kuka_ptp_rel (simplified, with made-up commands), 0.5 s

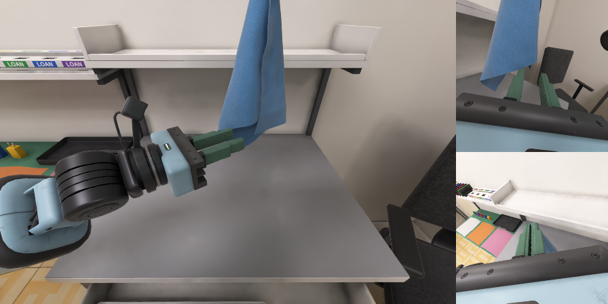R joints 149 29 -57 93 76 -75 35, 582 -64 626, 76 53 -37, 57 -82 0, 2. L joints 93 38 -52 128 42 -32 32, 519 -6 366, 50 -87 2, -87 -50 0, 27. Torso joints 265. Base. Head 0 36. Camera 244 0 540, 81 0 -59, 0 -100 0

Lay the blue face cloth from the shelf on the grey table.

R: GRIP(0.0)
L: PTP_REL {A1 -0.46, A2 -7.49, A3 -0.27, A4 -3.32, A5 -6.25, A6 -3.93, A7 1.46}
